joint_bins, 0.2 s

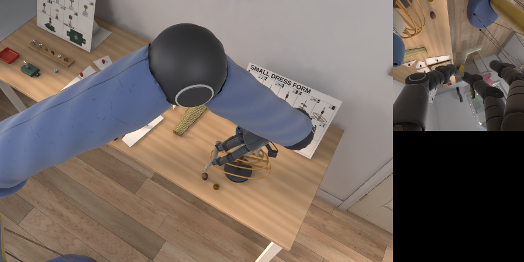R joints 14 124 -101 88 36 70 -4, 138 -896 1149, 33 59 -74, -56 75 35, 37, tips 0 -16 178, 15 71 178, -15 16 180. Torso joints 856. Base. Camera -327 -639 2087, 50 -17 -85, -32 -95 0

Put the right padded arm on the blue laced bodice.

139 124 126 119 138 132 117 38 128 128 128 128 128 128 128 128 128 128 128 128 128
